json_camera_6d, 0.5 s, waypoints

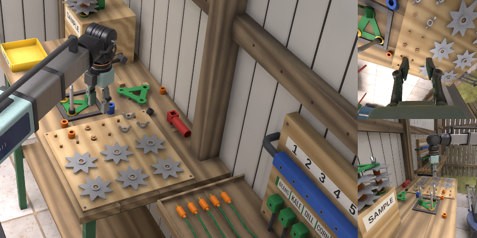R -238 -45 1768, -11 78 62, 79 44 -42, 40. Base. Camera 1184, 10 -78 -62
{"arm": {"position": [-0.238, -0.045, 1.768], "rotation": [0.601, -0.444, 0.665, 0.792, 0.440, -0.423], "gripper": 0.040}, "base": [0.000, 0.000, 0.000]}

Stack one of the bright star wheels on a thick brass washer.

{"arm": {"position": [-0.181, 0.071, 1.763], "rotation": [0.681, -0.399, 0.613, 0.725, 0.480, -0.493], "gripper": 0.040}, "base": [0.000, 0.000, 0.000]}
